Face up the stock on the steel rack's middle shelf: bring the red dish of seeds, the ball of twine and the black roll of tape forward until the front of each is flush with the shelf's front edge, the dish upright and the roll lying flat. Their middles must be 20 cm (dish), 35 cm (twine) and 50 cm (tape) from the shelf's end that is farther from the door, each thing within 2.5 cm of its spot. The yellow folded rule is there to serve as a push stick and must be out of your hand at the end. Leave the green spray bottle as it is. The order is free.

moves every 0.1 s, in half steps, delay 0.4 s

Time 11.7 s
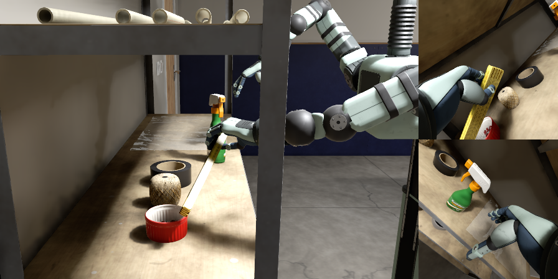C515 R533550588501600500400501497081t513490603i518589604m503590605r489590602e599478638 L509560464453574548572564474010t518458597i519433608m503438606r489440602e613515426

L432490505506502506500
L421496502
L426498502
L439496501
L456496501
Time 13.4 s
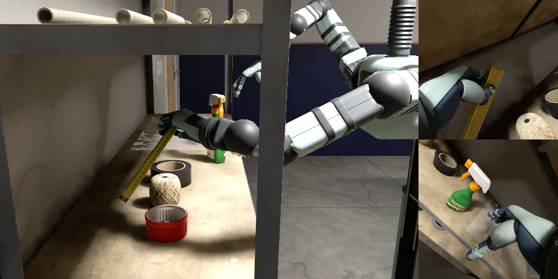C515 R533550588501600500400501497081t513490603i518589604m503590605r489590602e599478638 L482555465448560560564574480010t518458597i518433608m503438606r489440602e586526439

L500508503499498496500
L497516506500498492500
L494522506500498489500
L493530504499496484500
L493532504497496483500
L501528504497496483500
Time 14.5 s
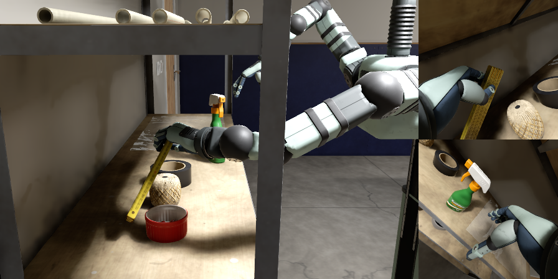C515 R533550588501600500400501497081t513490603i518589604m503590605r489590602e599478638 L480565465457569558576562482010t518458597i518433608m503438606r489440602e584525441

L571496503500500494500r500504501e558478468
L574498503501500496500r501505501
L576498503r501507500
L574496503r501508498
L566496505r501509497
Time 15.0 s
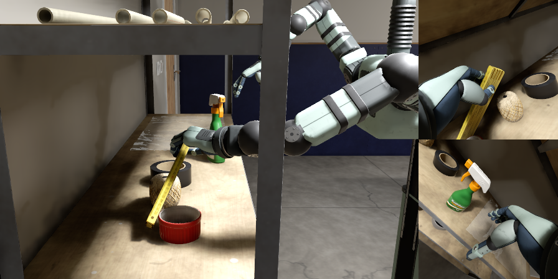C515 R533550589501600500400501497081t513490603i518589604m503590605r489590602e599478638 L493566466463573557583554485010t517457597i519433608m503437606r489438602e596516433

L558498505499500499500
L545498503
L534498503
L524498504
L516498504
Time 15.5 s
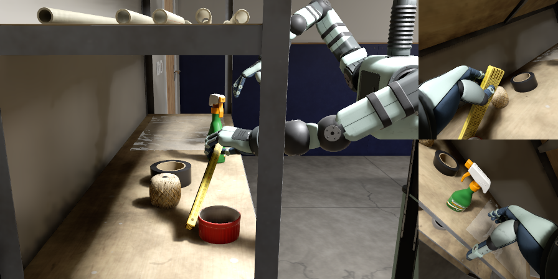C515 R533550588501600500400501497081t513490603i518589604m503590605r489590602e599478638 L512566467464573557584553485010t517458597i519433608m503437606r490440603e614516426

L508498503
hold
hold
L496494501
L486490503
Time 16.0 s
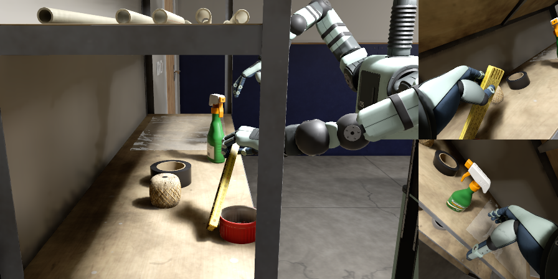C515 R533550588501600500400501497081t513490603i518589604m503590605r489590602e599478638 L518566467464574557584552485010t517458597i519433608m503438606r490440602e619517424

L477484514500500503500
L473478530500500506500
L471470554500500508500
L471464573500502511500
L477460593499502516500
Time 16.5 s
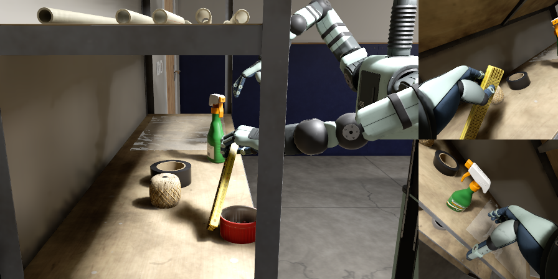C515 R533550588501600500400501497081t513490603i518589604m503590605r489590602e599478638 L516565467464574557584552485010t518458597i519433608m503438606r490442602e616516425

L481460603498502518500
L480462599500502517500
L471466588500502514500
L459474566500502511500
L443482545500502508500
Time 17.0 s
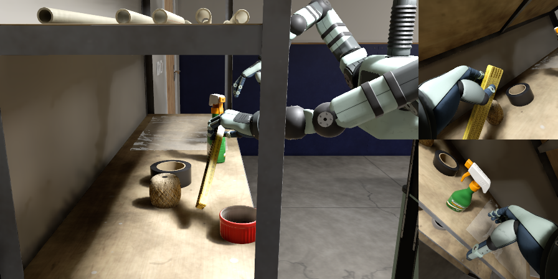C515 R533550588501600500400501497081t513490603i518589604m503590605r489590602e599478638 L508557485458570557578561484009t519458597i518433608m503439605r490443602e605510431

L429490522
L421494508
L425496501
L435496500
L456496498
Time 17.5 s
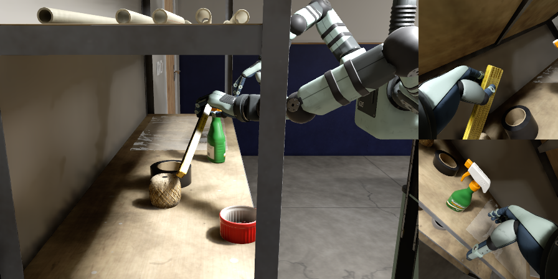C515 R533550589501600500400501497081t513490603i518589604m503590605r489590602e599478638 L496550503452565558571568482009t519458597i518433608m503439605r490443602e589507442

L473496498
L489496500
hold
hold
hold
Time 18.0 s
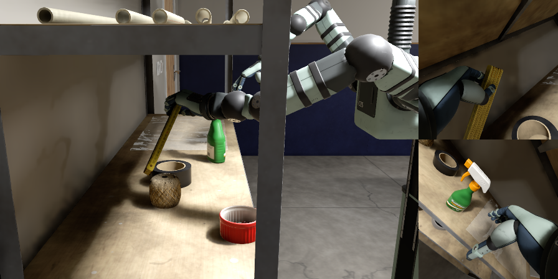C515 R533550589501600500400501497081t513490603i518589604m503590605r489590602e599478638 L478550503452565558571568482009t519458597i518433608m503439605r490443602e579511450

hold
L501498499
L503498497
hold
L503498500
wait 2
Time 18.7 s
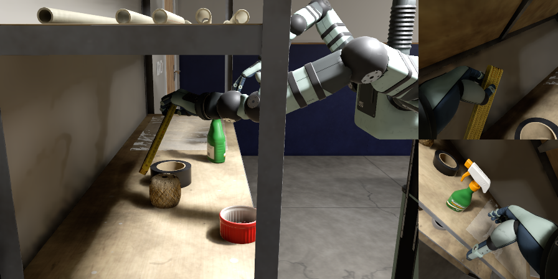C515 R533550589501600500400501497081t513490603i518589604m503590605r489590602e599478638 L477550503452565558571568482009t519458597i518433608m503439605r490443602e579511451

L503498500497502503500
L501498499494504506500
L500504497494506506500
L499510499493506504500
L496520499494506500500
L494528500496504496500
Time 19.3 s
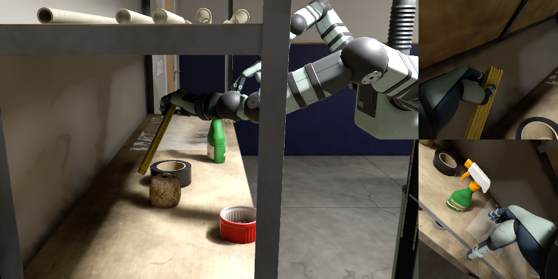C515 R533550589501600500400501497081t513490603i518589604m503590605r489590602e599478638 L477550502451565558569569480009t519458597i518433608m503439605r490443602e578512451

L492534500497502491500
L493538501499502490500
L499536501500500489500
L508530500501498487500
L521520502500496486500
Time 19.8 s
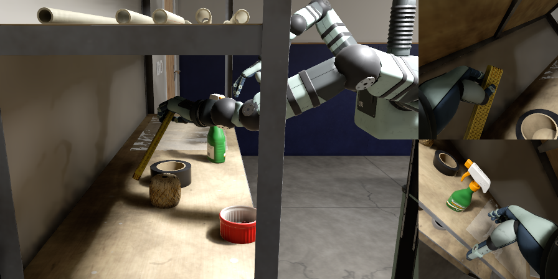C515 R533550589501600500400501497081t513490603i518589604m503590605r489590602e599478638 L475557501455569557570567474009t519458597i518433608m503439605r490443602e575516453

L534510500500496486500e513486485
L548500503501498487500e526478475
L559496503503498489500
L568494503501498493500
L574496503500498494500
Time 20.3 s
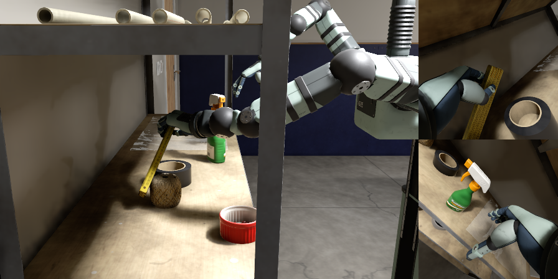C515 R533550589501600500400501497081t513490603i518589604m503590605r489590602e599478638 L478565502463573557578558476009t519458597i518433608m503439605r490443602e576516452

L578498505
L579498503
L579498503
L576498503
L568500503
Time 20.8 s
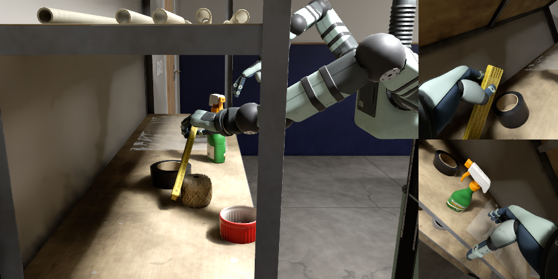C515 R533550589501600500400501497081t513490603i518589604m503590605r489590602e599478638 L496564502467575558582553478009t519458597i518433608m503439605r490443602e587508443

L558498502
L545498503
L534498503
L523500503
L516498501
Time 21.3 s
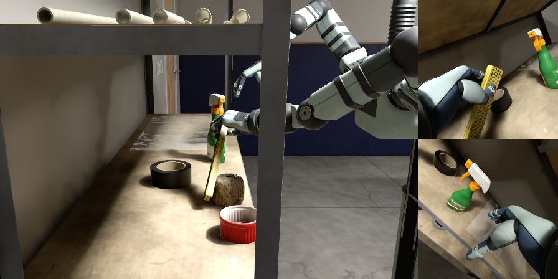C515 R533550589501600500400501497081t513490603i518589604m503590605r489590602e599478638 L514564503467575558582553478009t519458597i518433608m503439605r490443602e599507435

hold
hold
hold
L496494501
L487490504
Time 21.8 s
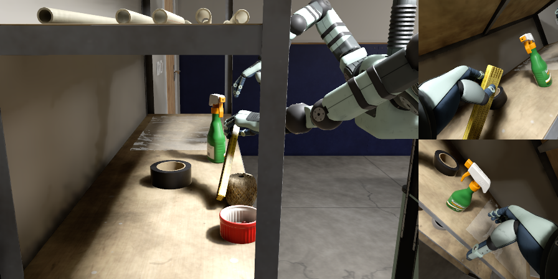C515 R533550589501600500400501497081t513490603i518589604m503590605r489590602e599478638 L520564503467575558582553478009t519458597i518433608m503439605r490443602e603507433

L479484513503502500500
L476476524507504499500
L477464542513508496500
L480454559517510494500
L488448576523512494500
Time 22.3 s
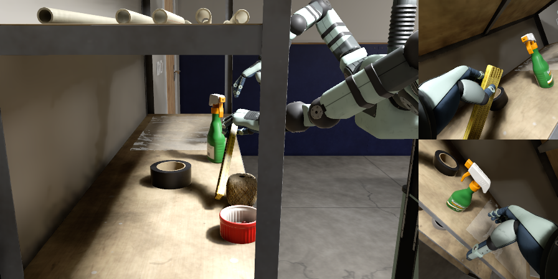C515 R533550588501600500400501497081t513490603i518589604m503590605r489590602e599478638 L517563504468574559582553478009t519458597i518433608m503439605r490443602e601506434

L495444586527514493500
L491448582526514492500
L480456571521512493500
L463466554516508496500
L447478535511506497500
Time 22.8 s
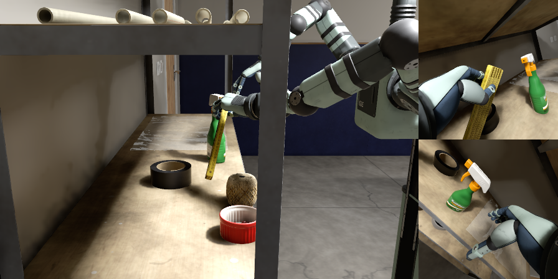C515 R533550589501600500400501497081t513490603i518589604m503590605r489590602e599478638 L512551521478564574583552480009t519458597i518433608m503439605r490443602e592503442

L432488514
L424494502
L428496498
L439498498
L458496497
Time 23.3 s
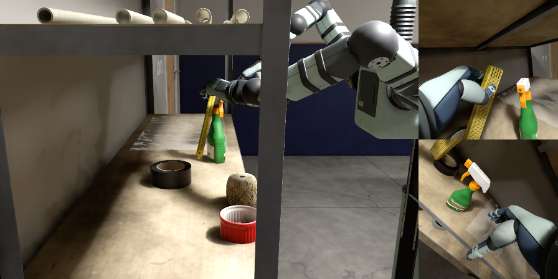C515 R533550589501600500400501497081t513490603i518589604m503590605r489590602e599478638 L500543533487555583584551480009t519458597i518433608m503439605r490443602e580505452

L475496497
L490496499
L500498500
L503498500
hold
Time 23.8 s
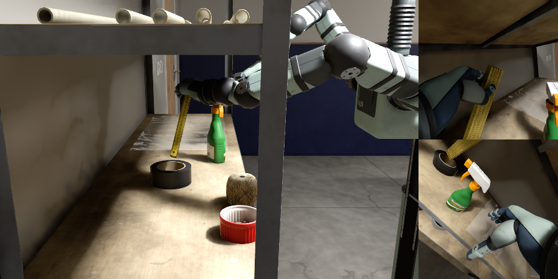C515 R533550589501600500400501497081t513490603i518589604m503590605r489590602e599478638 L485543533487555583584551480009t519458597i518433608m503439605r490443602e572510460

hold
L503504500
L503510500
L503520500
L503526500
L503534500499500501500
L506536500
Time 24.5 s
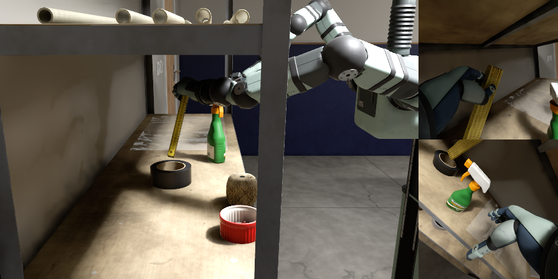C515 R533550589501600500400501497081t513490603i518589604m503590605r489590602e599478638 L485544533486555583584551480009t519458597i518433608m503439605r490443602e572511461

L511530500499502501500
L517520500
L528512500499500499500e507504484
L540504500500498497500
L551498500500498497500
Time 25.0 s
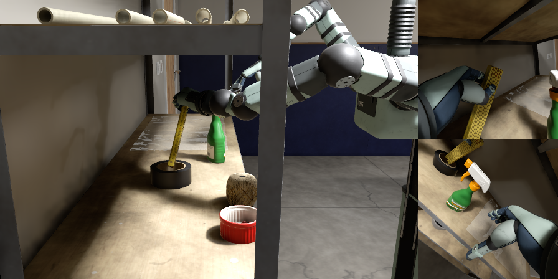C515 R533550589501600500400501497081t513490603i518589604m503590605r489590602e599478638 L485552533486555582583551480009t519458597i518433608m503439605r490443602e570516461

L558498502500498497500
L564498502500498494500
L568498503
L574500503500500497500
L578500502
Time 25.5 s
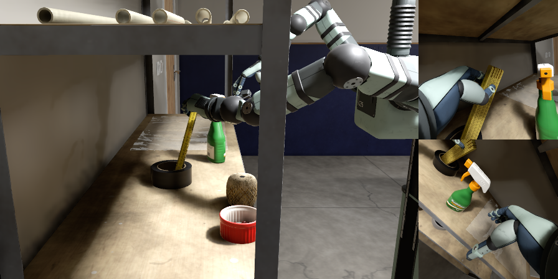C515 R533550589501600500400501497081t513490603i518589604m503590605r489590602e599478638 L494555533486555582584550480009t519458597i518433608m503439605r490442602e575513455

L578498502
L576498503
L568498503
L559498503
L547498502
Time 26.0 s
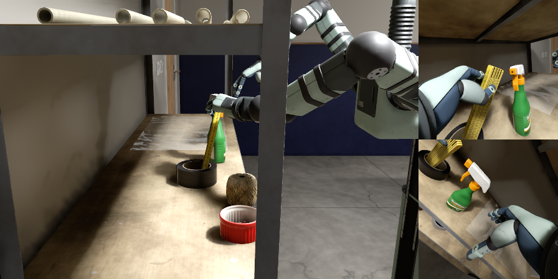C515 R533550589501600500400501497081t513490603i518589604m503590605r489590602e599478638 L513555533487555582586548481009t519458597i518433608m503439606r490442602e584508446

L535498502
L524500502
L516500501
L510498501
hold
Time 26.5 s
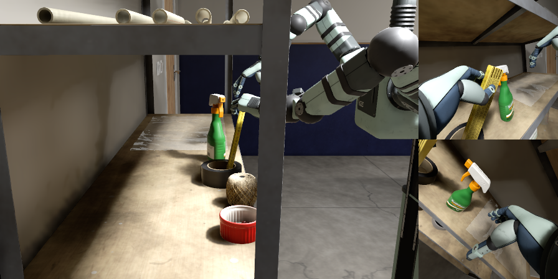C515 R533550589501600500400501497081t513490603i518589604m503590605r489590602e599478638 L528555534487555582586548481009t519458597i518433608m503439606r490442602e590507441

hold
hold
L499498501
L494496503
L487494504
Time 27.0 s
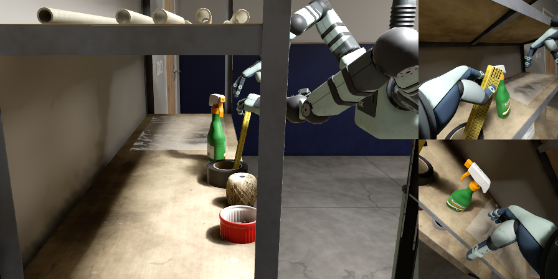C515 R533550589501600500400501497081t513490603i518589604m503590605r489590602e599478638 L530555534487555582586548481009t519458597i518433608m503439606r490442602e591507440

L483488506
L483478506
L484468504
L490462499497498500500
L493460490494498500500
L490472476489500500500
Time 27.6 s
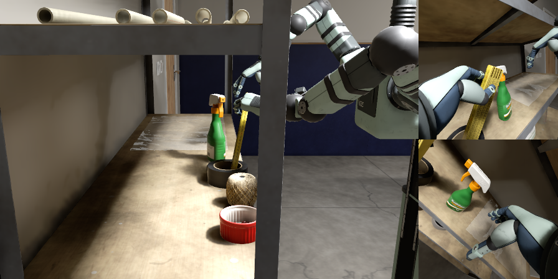C515 R533550589501600500400501497081t513490603i518589604m503590605r489590602e599478638 L527553535488555582586548481009t519458597i518433608m503439605r490443602e590505442

L485490462480500500500
L476512448473500498500
L469528435466500497500
L468540431465500496500
L468542428463500497500
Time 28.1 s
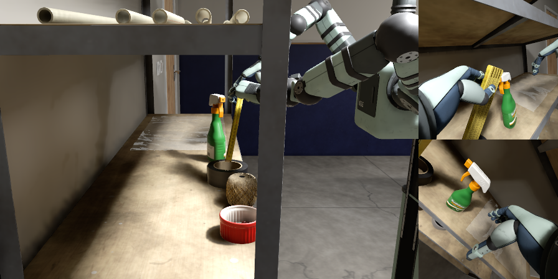C515 R533550589501600500400501497081t513490603i518589604m503590605r489590602e599478638 L523545532487560579586546478009t519458597i518433608m503439605r490443602e594499443

L468542428463500497500e490492513
L469542429463500497500
L472544429463500497500
L476544425463500497500
L483544424463500497500
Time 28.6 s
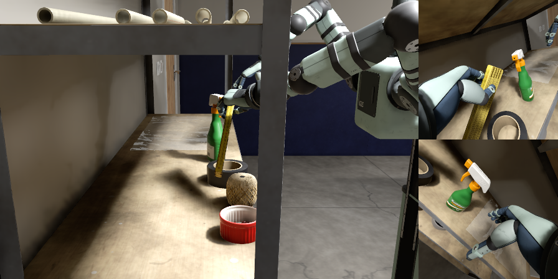C515 R533550589501600500400501497081t513490603i518589604m503590605r489590602e599478638 L515555513490582557587535465009t519458597i518433608m503439605r490443602e595495444

L491544422463500497500
L493544422465500498500
L496544419465500498500
L496544419465500498500
L498544424466500497500
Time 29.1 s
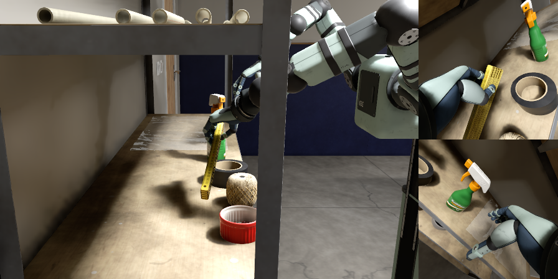C515 R533550589501600500400501497081t513490603i518589604m503590605r489590602e599478638 L508568492493596527588519456009t519458597i518433608m503439605r490443602e592492449

L499544434472500497500
L499542448477500497500
L500542466484498499500
L502538482490498501500
L501536493494500500500
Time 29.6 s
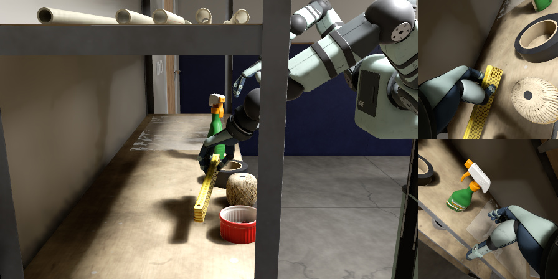C515 R533550589501600500400501497081t513490603i518589604m503590605r489590602e599478638 L506581469495600496588502452009t519458597i518433608m503439605r490443602e587493453

L501536499
L503532503
L503526503
L501516501
L503510500
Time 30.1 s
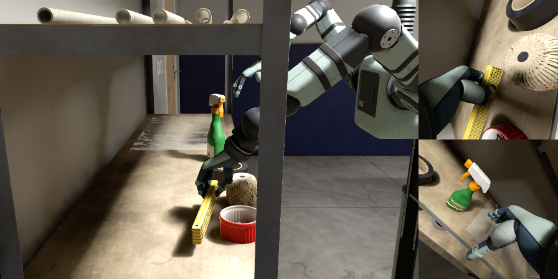C515 R533550589501600500400501497081t513490603i518589604m503590605r489590602e599478638 L506592462497599486588496453009t519458597i518433608m503439605r490443602e583498454

hold
hold
hold
L501500501
Lt498489491i500493500m500494500r500493500
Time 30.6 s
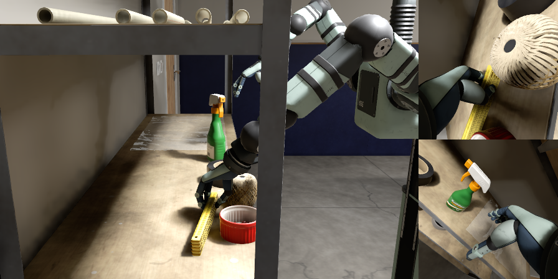C515 R533550589501600500400501497081t513490603i518589604m503590605r489590602e599478638 L506598462496599486588497453009t519458597i518433608m503439605r490443602e581501454

Lt492519503i500494500m500488501r501489500
Lt491526505i499489498m501488500r501488500
Lt494526505i499487497m501488500r501488500
Lt496518503i500489497m500493499r499494500
Lt497507502m500498499r499499500
Lt498501502r499502500
